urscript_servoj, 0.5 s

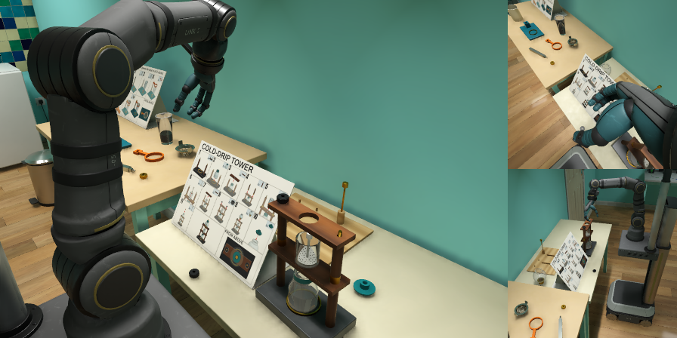R joints -2 1 23 89 23 76 12, 359 250 478, -54 29 -79, 82 38 -43, 48, tips 12 9 104, 18 70 105, 4 70 106. Torso joints 570. Base. Camera -42 -431 708, 59 68 -44, 75 -66 -1
servoj([-0.0297, 0.0131, 0.4020, 1.5589, 0.4086, 1.3211, 0.2155])
rq_move(103)
set_thumb([0.012, 0.009, 0.104])
set_index([0.018, 0.070, 0.105])
set_middle([0.004, 0.070, 0.106])
set_torso([0.570])
set_base([0.000, 0.000, 0.0000])

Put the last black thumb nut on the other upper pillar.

servoj([-0.0157, 0.1676, 0.4266, 1.8160, 0.6117, 1.0826, -0.6061])
set_thumb([0.013, 0.009, 0.104])
set_index([0.017, 0.070, 0.106])
set_base([0.000, 0.000, 0.0001])
